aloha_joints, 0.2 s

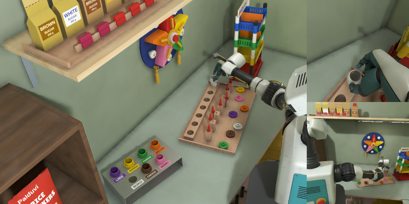R joints 26 57 49 38 -45 59, 452 -779 95, 46 11 -88, 22 -98 0, 29, tips 15 16 124, 15 77 126, 7 43 74, -10 40 66, -21 39 60. Torso joints 355. Base. Camera 119 746 1250, 33 -69 -65, -93 -35 -10
[0.453, 0.999, 0.862, 0.661, -0.793, 1.023, 0.31, 0.015, 0.016, 0.124, 0.015, 0.077, 0.126, 0.007, 0.043, 0.074, -0.010, 0.040, 0.066, -0.021, 0.039, 0.060, 0.355, 0.000, 0.000, 0.000]

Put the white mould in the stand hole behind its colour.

[0.472, 0.977, 0.820, 0.649, -0.766, 1.002, 0.24, 0.015, 0.020, 0.124, 0.015, 0.071, 0.126, 0.007, 0.043, 0.074, -0.010, 0.040, 0.066, -0.021, 0.039, 0.060, 0.355, 0.000, 0.000, 0.000]
